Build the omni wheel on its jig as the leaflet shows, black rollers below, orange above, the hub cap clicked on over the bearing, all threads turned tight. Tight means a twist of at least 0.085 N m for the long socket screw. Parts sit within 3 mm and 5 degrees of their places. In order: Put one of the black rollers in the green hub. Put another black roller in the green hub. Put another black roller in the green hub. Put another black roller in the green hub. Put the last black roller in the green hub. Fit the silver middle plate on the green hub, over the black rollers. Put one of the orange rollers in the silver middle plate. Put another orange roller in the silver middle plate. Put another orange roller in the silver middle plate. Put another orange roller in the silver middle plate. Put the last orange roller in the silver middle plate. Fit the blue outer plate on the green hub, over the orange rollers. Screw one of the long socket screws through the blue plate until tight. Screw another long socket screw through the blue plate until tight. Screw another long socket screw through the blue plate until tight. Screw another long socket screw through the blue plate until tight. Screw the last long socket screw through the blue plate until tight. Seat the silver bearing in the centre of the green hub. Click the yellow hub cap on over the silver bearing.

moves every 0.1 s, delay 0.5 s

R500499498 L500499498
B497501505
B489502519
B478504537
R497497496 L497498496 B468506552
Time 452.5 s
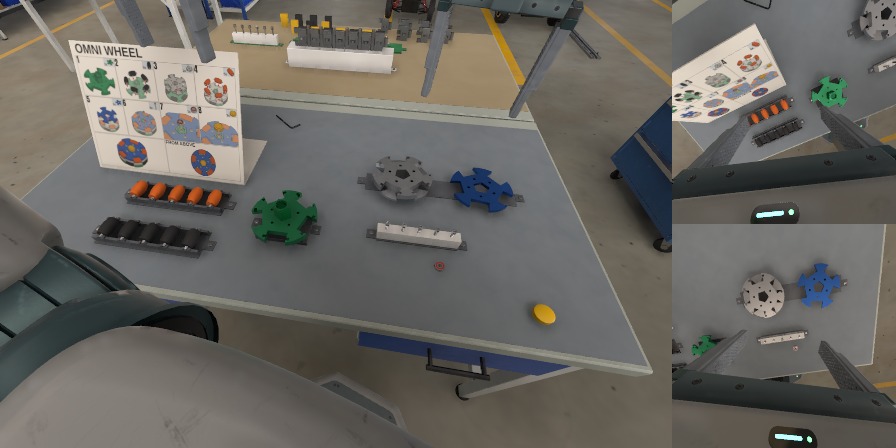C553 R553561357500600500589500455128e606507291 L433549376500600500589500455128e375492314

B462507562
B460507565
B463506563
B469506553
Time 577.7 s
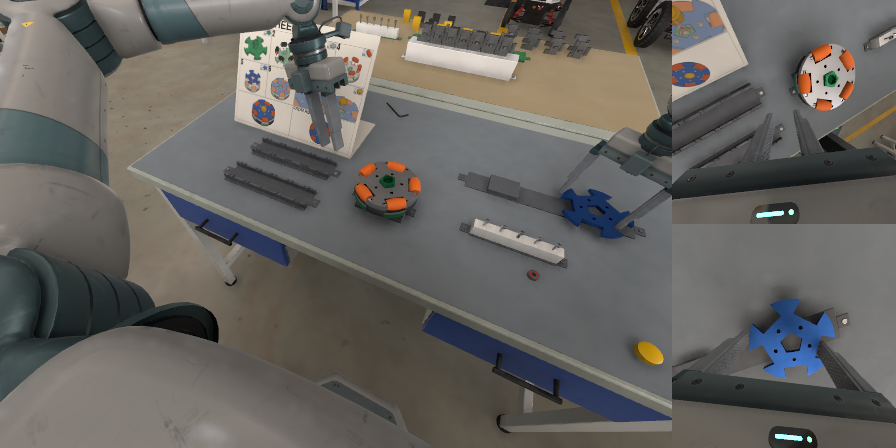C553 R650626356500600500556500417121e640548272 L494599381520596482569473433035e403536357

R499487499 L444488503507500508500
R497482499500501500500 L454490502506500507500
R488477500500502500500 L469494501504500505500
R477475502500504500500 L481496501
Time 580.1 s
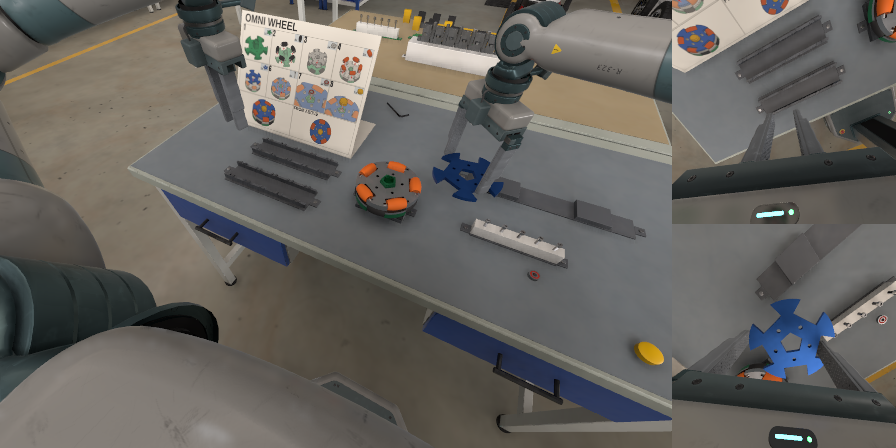C553 R568607367500600500526499403121e613532295 L444588385500600500572500430035e375536338

R492500499
R497499499
hold
hold
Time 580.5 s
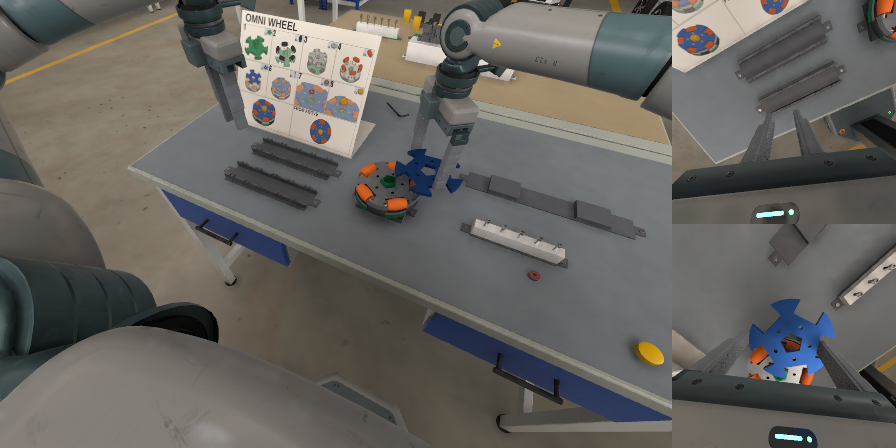C553 R549606370501600500518500402121e600532302 L444588385500600500572500430035e375536338

hold
hold
hold
hold
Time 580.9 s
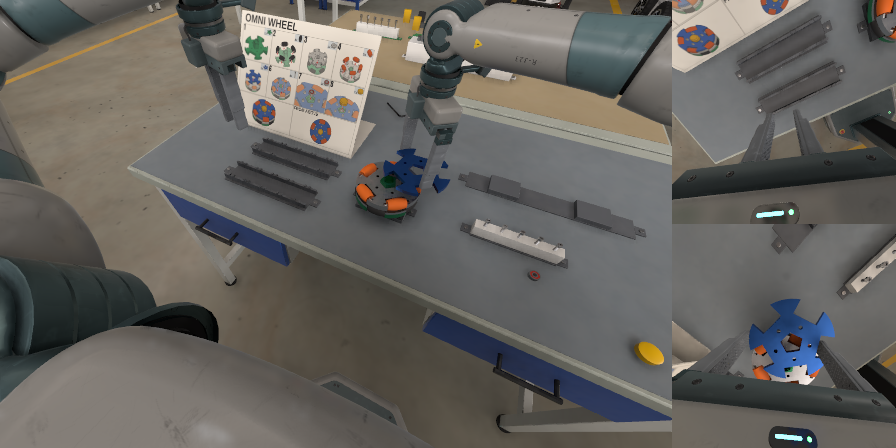C553 R544607370500600500517500401121e597532304 L444588385500600500572500430035e375536338

hold
R502498498 L501498498
R502498497
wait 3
R497499498
R492500497
R483501496e487499505
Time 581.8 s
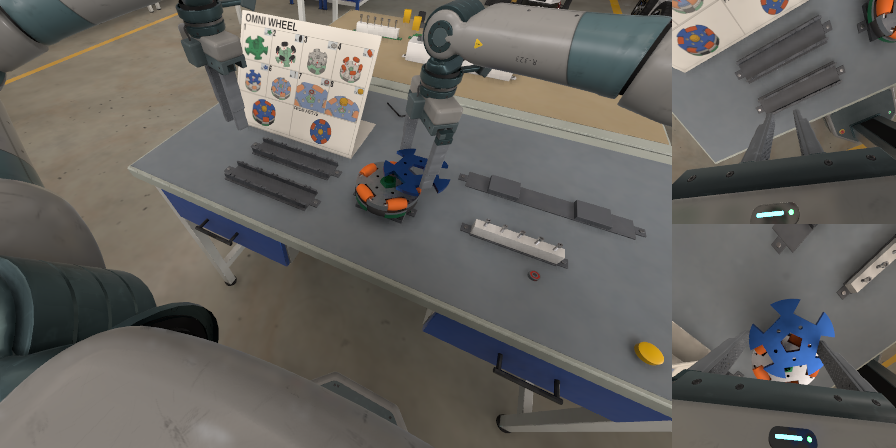C553 R544607370500600500517500401121e597532303 L445588385500600500572500430035e375536338

R475501495
R471502494
R471502494
R477503495
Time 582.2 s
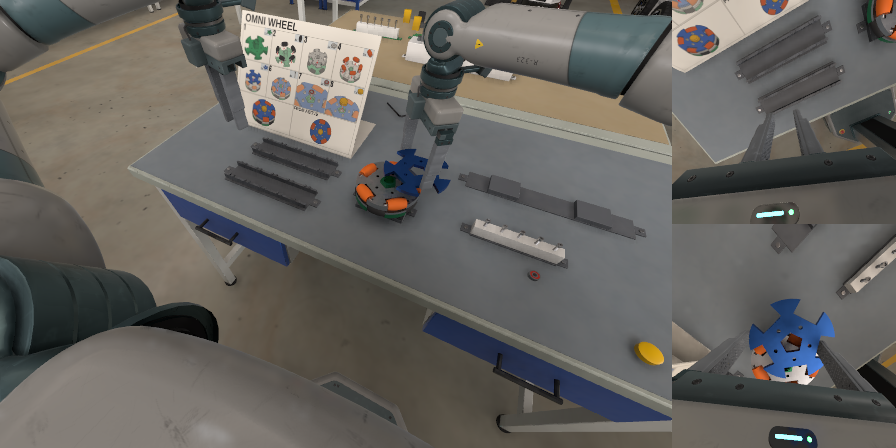C553 R544607370500600500517500401121e597532303 L445588385500600500572500430035e375536338

R482503496
R489502496
R493501497
hold
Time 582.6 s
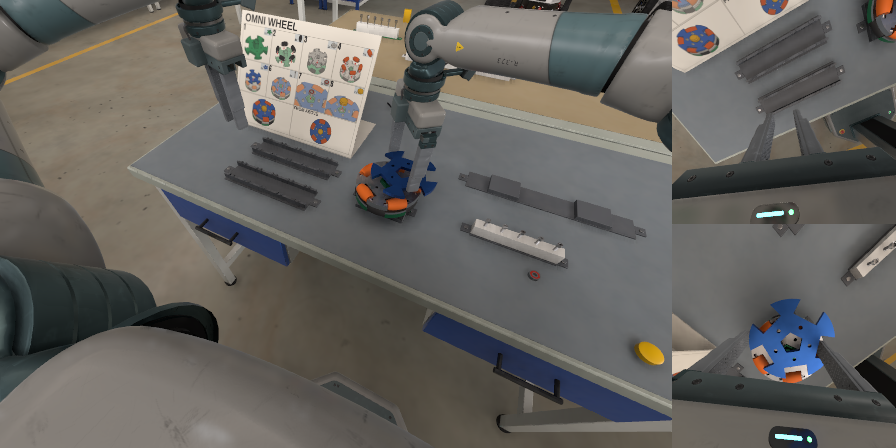C553 R536608369501600500517500401121e593531305 L445588385500600500572500430035e375536338

hold
hold
hold
R500498498
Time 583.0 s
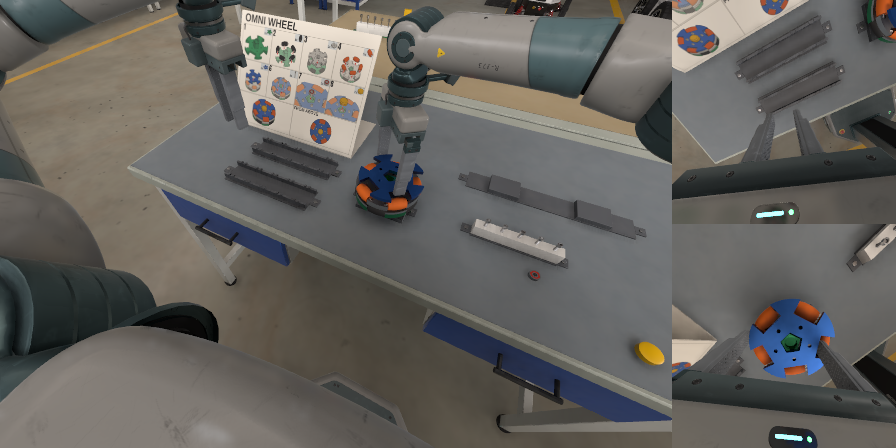C553 R530609368500600500517500401121e589532307 L445588385500600500572500430035e375536338

R500498499500501500500
R500499499497501500500
R500500499494501499500
R500501499494499499500
R500501499497498499500
R500500498500500500500
R501500498501503500500
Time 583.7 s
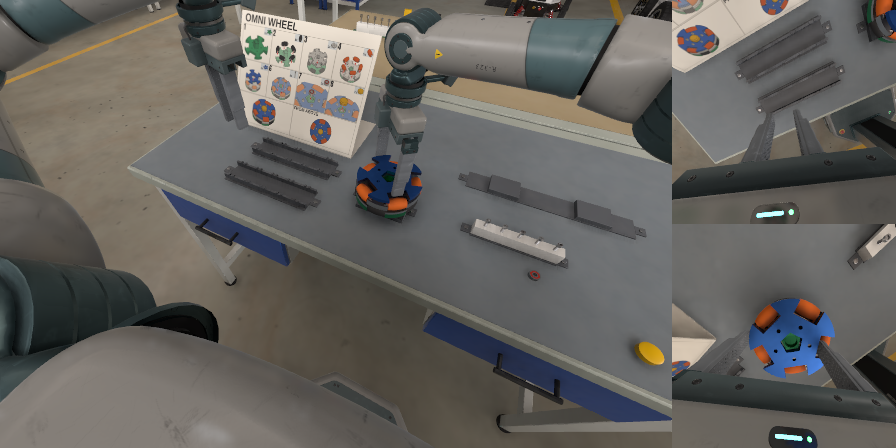C553 R529610368500600500517500401121e588532307 L445588385500600500572500430035e375536338

hold
R500500499
R500500499499499500500
R500500498499496500500
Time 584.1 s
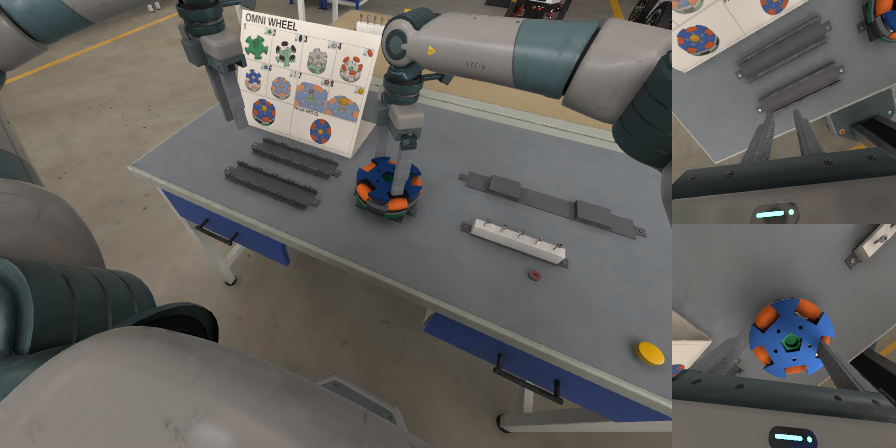C553 R529610368501600494517494402121e585534308 L445588385500600500572500430035e376536338

R500500497500496500500
R500499497501498500500
R501499497502502500500
R501499497501504501500
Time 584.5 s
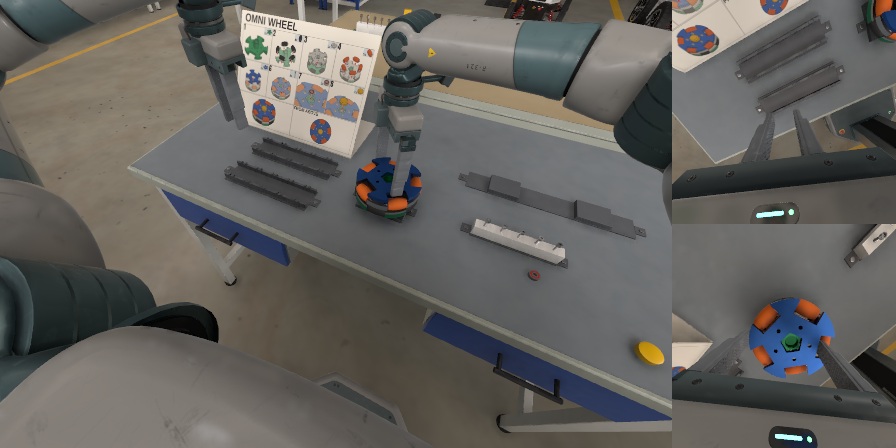C553 R529611368501600495515495401121e585534308 L445588385500600500572500430035e375536338

R501499498501504501500
R500499499501502500500
R500499499501498500500
R500499499501496500500
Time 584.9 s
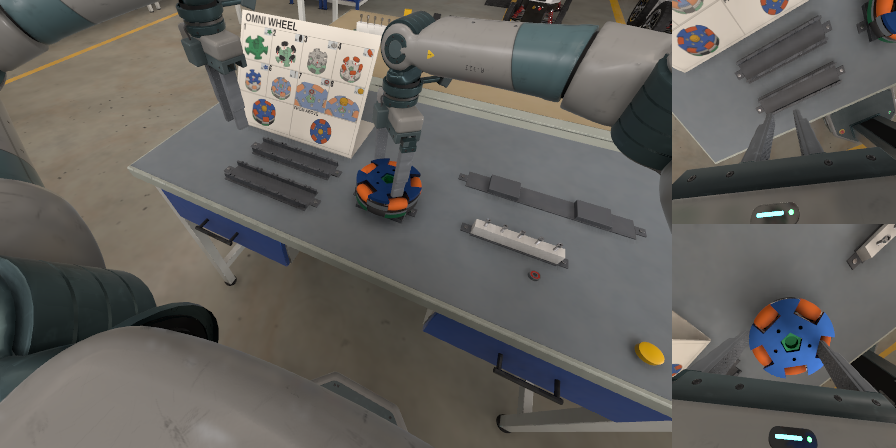C553 R529611368501600495518495402121e585534308 L445588385500600500572500430035e375536338

R500500499501497500500
R500499499501500500500
hold
hold
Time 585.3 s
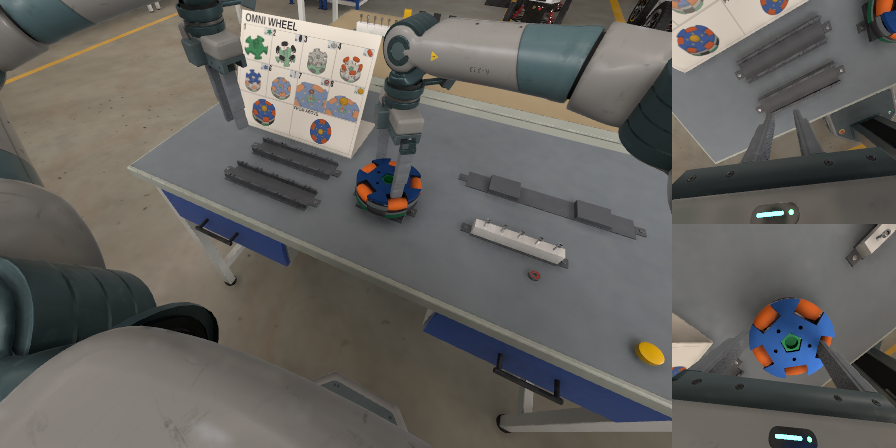C553 R529612368500600496515496401121e586534308 L445588385500600500572500430035e375536338

R501498498
hold
hold
hold
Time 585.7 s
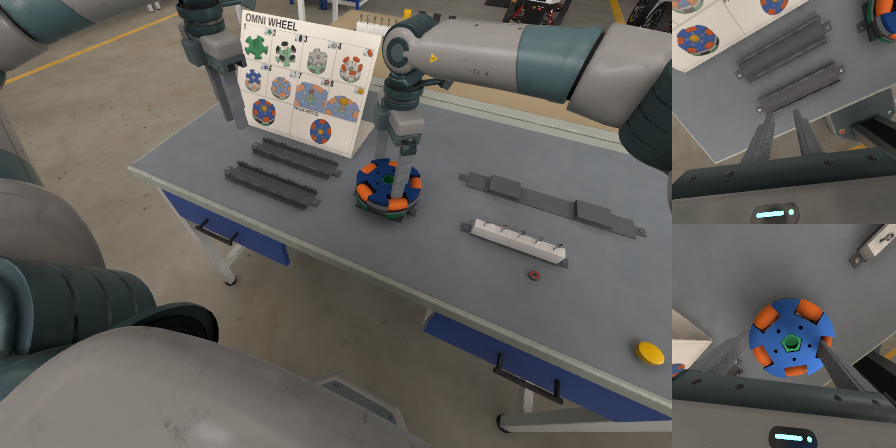C553 R529612368501600497517497402121e587534308 L445588385500600500572500430035e375536338

hold
R500499499500500500510
hold
hold
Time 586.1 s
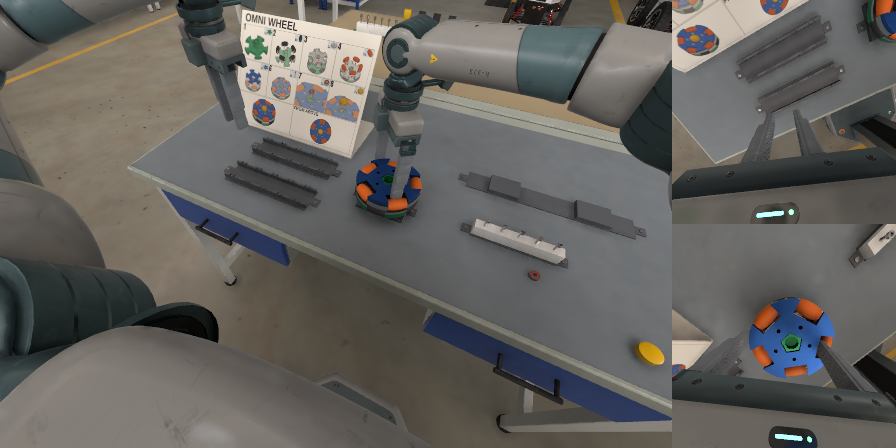C553 R529612368501600498517497401121e587534308 L445588385500600500572500430035e375536338

hold
R501499498
R501497498
R501495498
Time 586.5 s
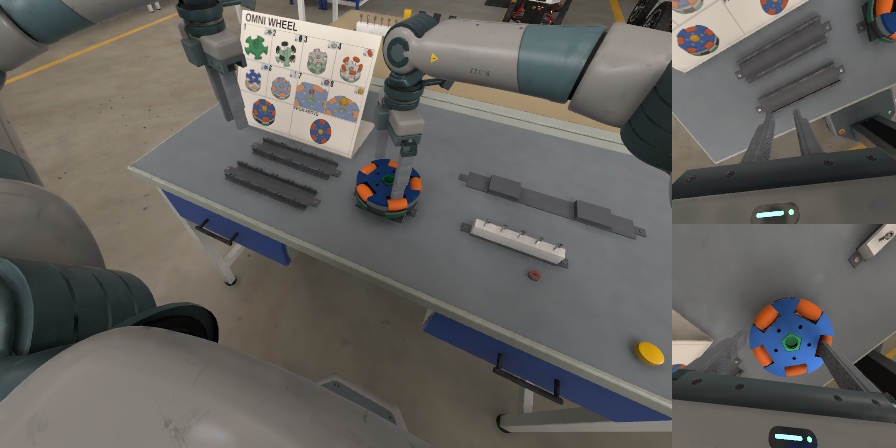C553 R529612368501600497517497401128e587534308 L445588385500600500572500430035e375536338

R500493499
R500493499
R500494499
R500495499
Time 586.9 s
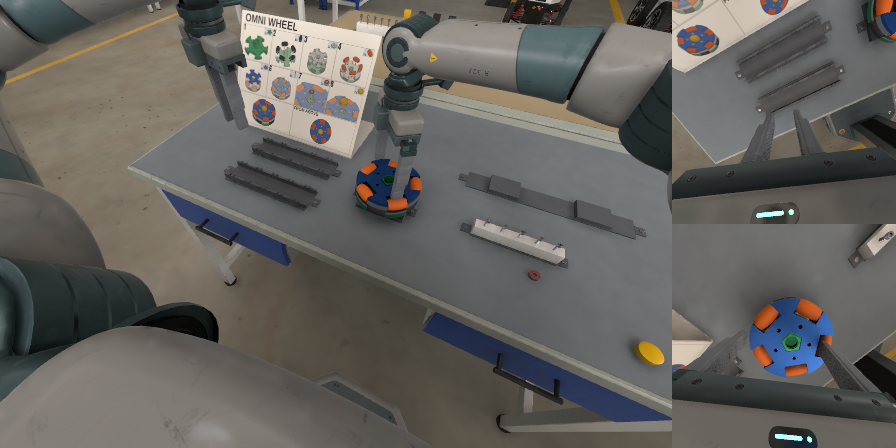C553 R529612368501600497517497401128e587534308 L445588385500600500572500430035e375536338

hold
hold
R501499498
hold
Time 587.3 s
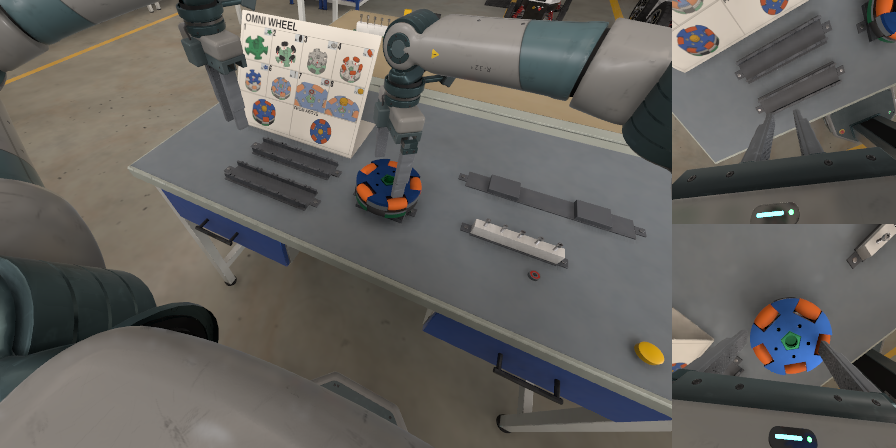C553 R529610368501600497517497401128e587533307 L445588385500600500572500430035e375536338

hold
R502496498500498500500
R505492496500495500500
R515486491500489500500
R527483485501484500460
R542484478501479500460
R553488472501475501460
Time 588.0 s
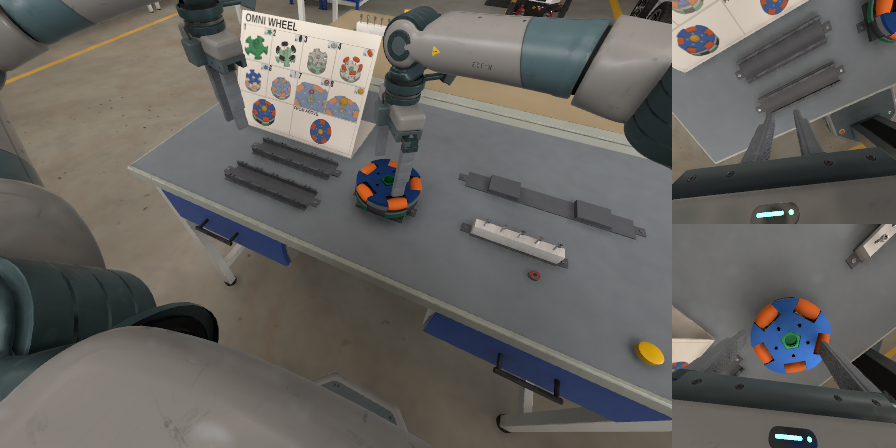C553 R529609368501600497517497401128e587533307 L445588385500600500572500430035e375536338

R561495468500474501460e558497470
R563500466500473501460
R564506466500473500474
R563509466500473500500
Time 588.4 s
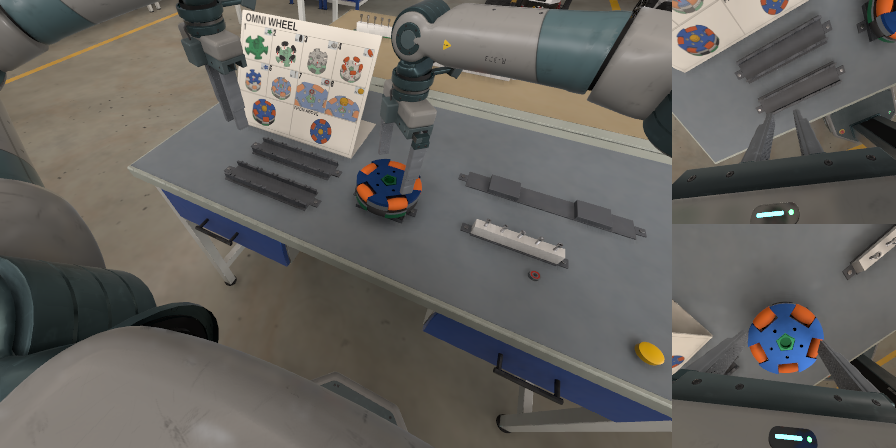C553 R533606366501600498527498404110e592531305 L445588385500600500572500430035e376536338

R559513468500473500500
R554516471499474500500
R544519476499476500500
R533519481499480500500
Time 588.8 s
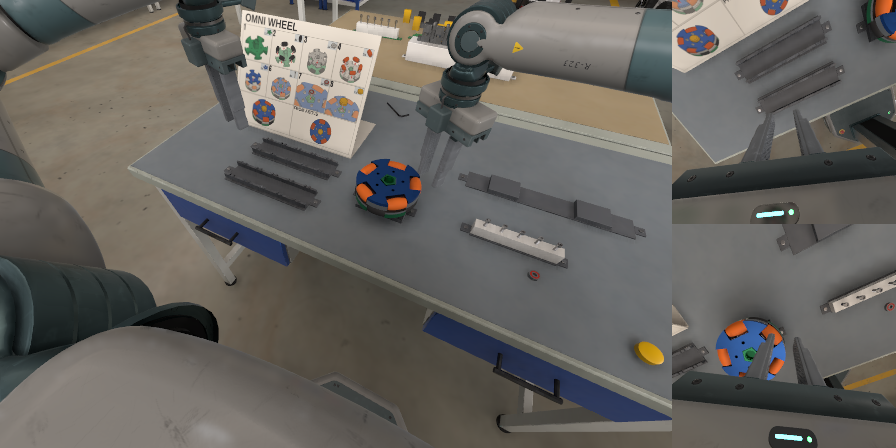C553 R552604356500600500554499416030e611529295 L445588385500600500572500430035e375536338

R520515488500486500500
R511510493500492500500
R505505497500496500500
hold
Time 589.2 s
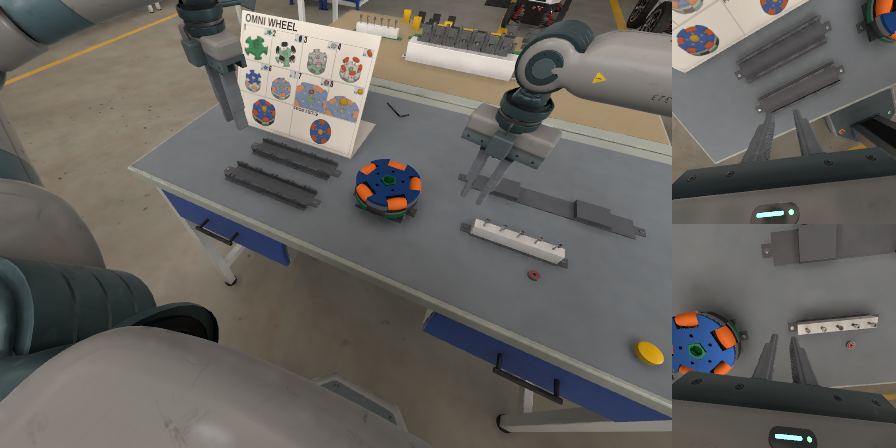C553 R572608346500600501578500438021e629533282 L444588385500600500572500430035e375536338

hold
hold
R501502499
R501504499
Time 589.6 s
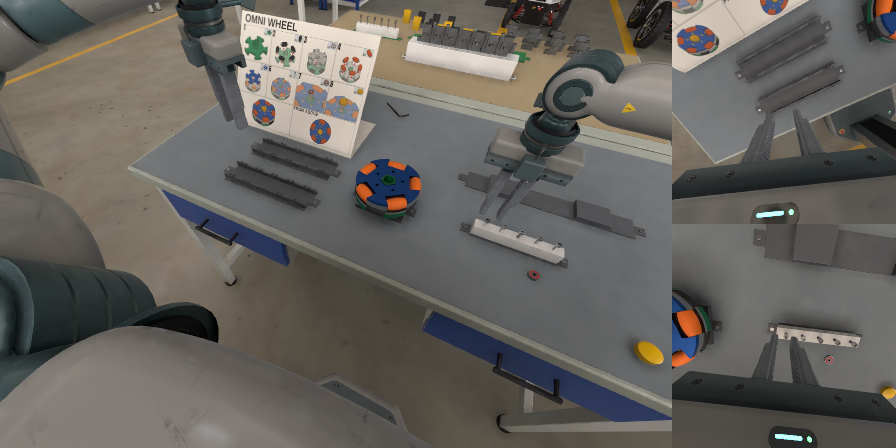C553 R581614341500600500589500454021e636537276 L444588385500600500572500430035e375536338

R501505499
R501506499
R501508499
R500510498e499504502
R500509498
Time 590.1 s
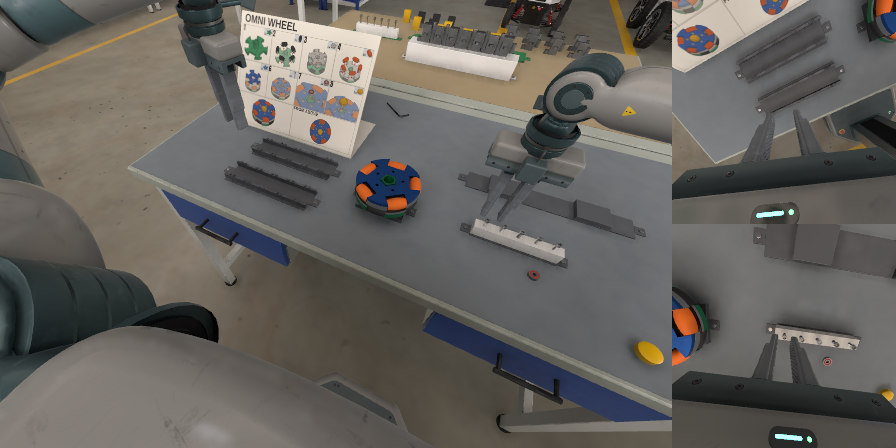C553 R581614341500600500589500455021e636538276 L444588385500600500572500430035e375536338

R500506499
R500503499
R501501499501500500478
hold
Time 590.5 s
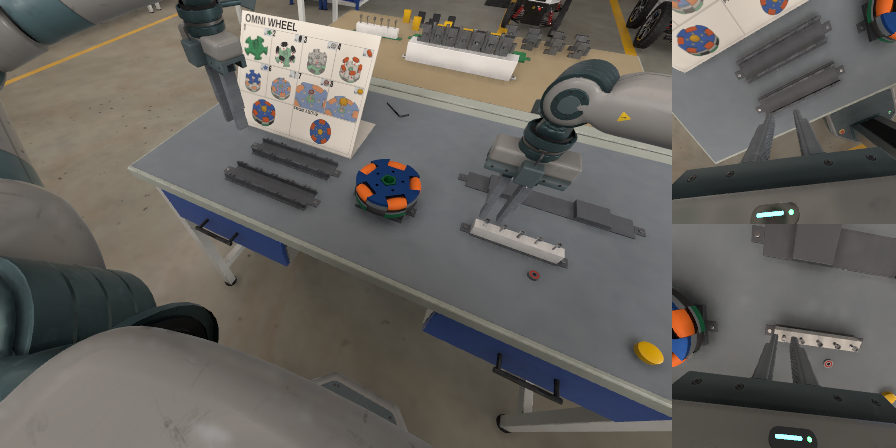C553 R582617341500600500589500455021e636539276 L444588385500600500572500430035e375536338

hold
R500499499
hold
R500495499
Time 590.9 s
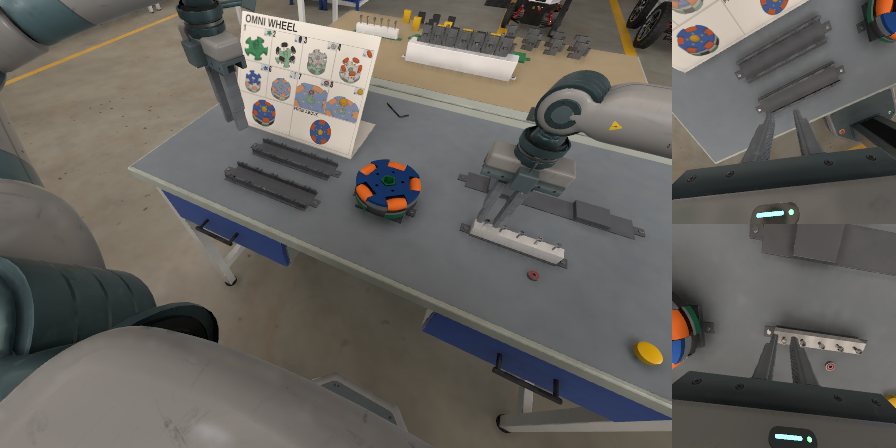C553 R582620341500600500589500455021e636540276 L444588385500600500572500430035e375536338

R500490499
R500482499
R500475499
R499469499500498500500
R495465501499495500500
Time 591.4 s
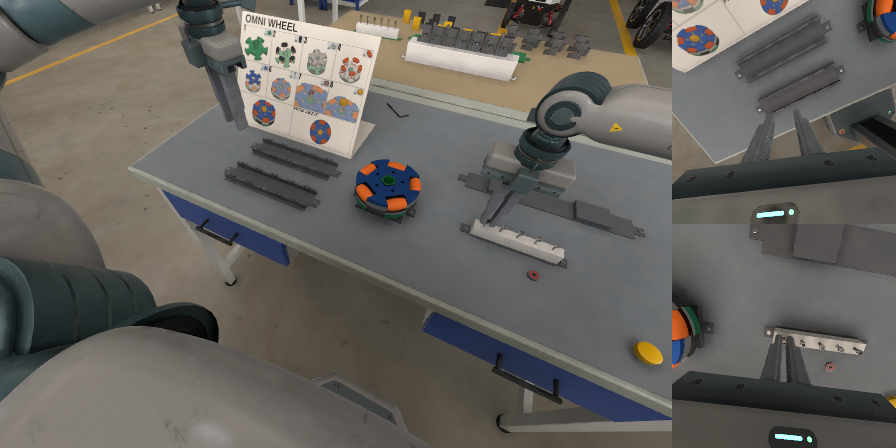C553 R582620341500600500589500455008e636540276 L444588385500600500572500430035e375536338

R485465506500489500500
R472466513500483500500
R457469521500478499500e465483531
R444473527500475499500e454485539
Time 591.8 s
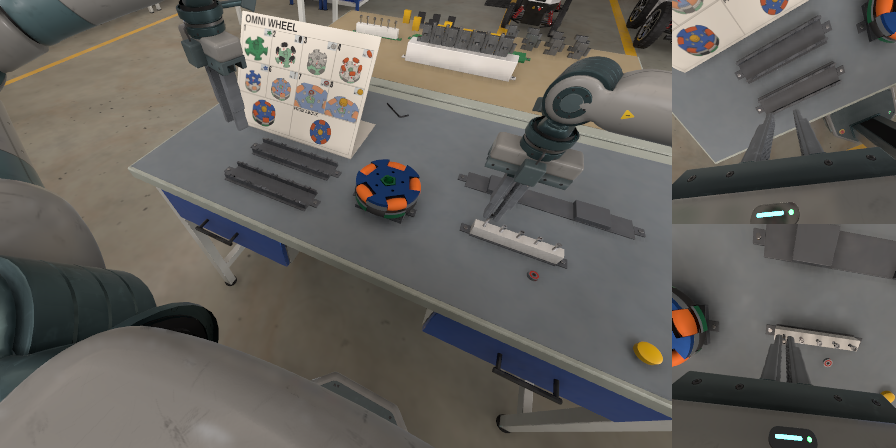C553 R582614341500600501589501455008e636538275 L444588385500600500572500430035e375536338

R436478530500473499500e446489543
R433482532500473500500e441493543
R432487532501473500500
R432492533501473501500
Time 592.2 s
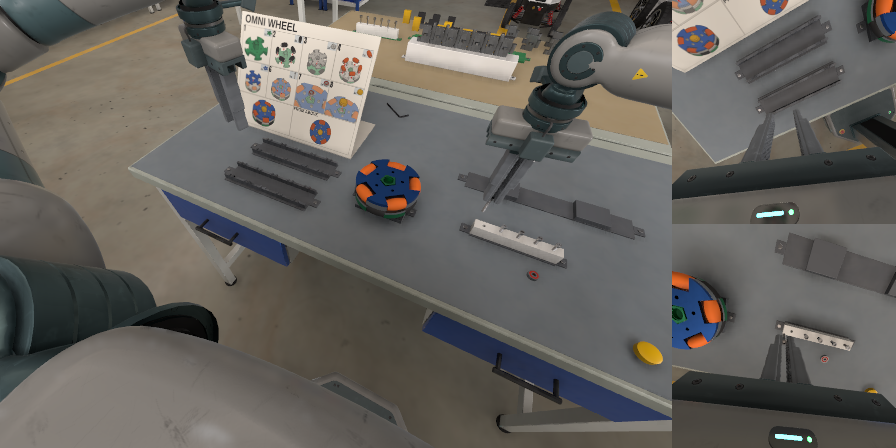C553 R576602344500600500595501468008e633532278 L444588385500600500572500430035e375536338

R434498531501473500500
R438504530501473500500
R449510524501475500500
R461515518501478501500
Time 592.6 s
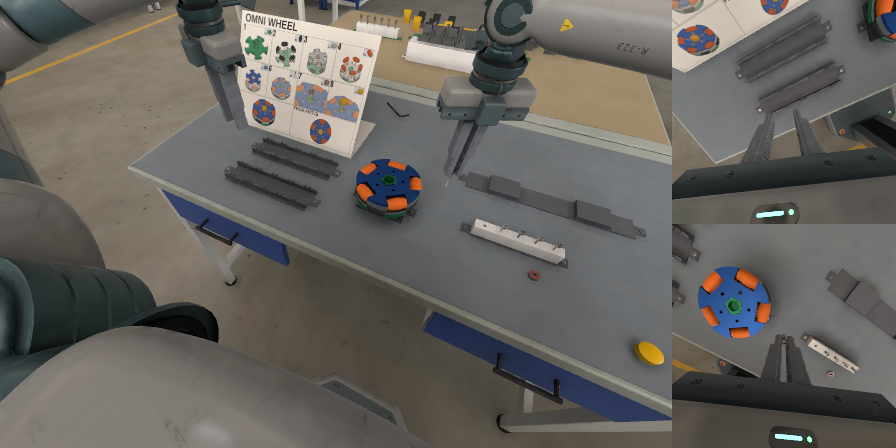C553 R554595355501600499600499499008e616527292 L444588385500600500572500430035e375536338

R477514511501485501500
R489512505501491501500
R496506502501496500500
hold
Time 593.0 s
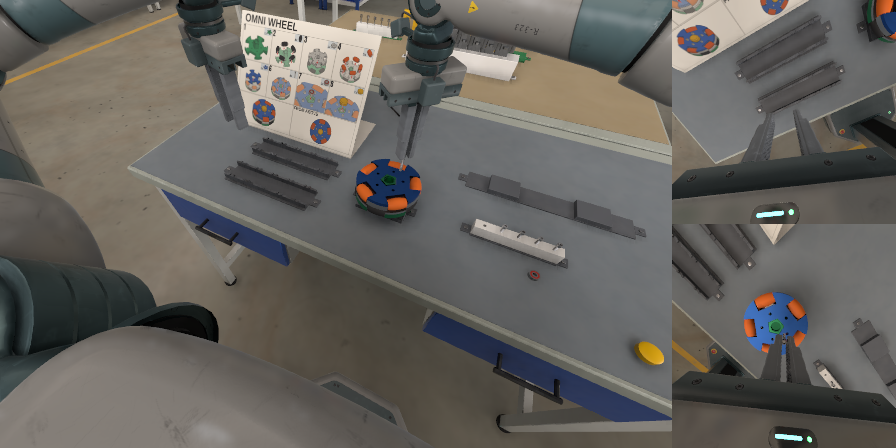C553 R532594366501600499595500531008e594528304 L445588385500600500572500430035e375536338

hold
hold
hold
hold
